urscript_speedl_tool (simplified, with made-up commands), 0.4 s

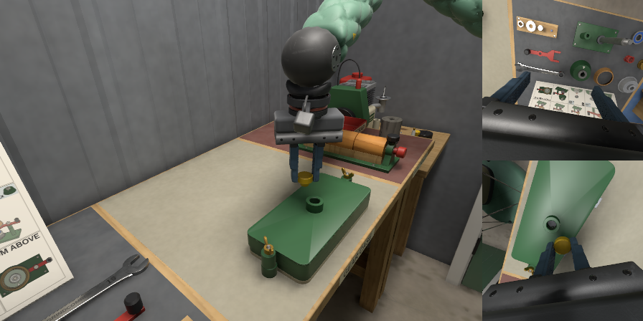R 103 264 450, 0 100 0, -100 0 5, 28. L -270 91 142, 0 100 0, -71 0 -70, 110. Camera 366, -3 45 89, 100 7 0

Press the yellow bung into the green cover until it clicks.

right: speedl(in_tool([0.051, -0.031, -0.001, 0.00, 0.00, 0.00]), a=5)
right: rq_move(255)
left: speedl(in_tool([0.000, 0.000, 0.000, 0.00, 0.00, 0.00]), a=5)
left: rq_move(0)
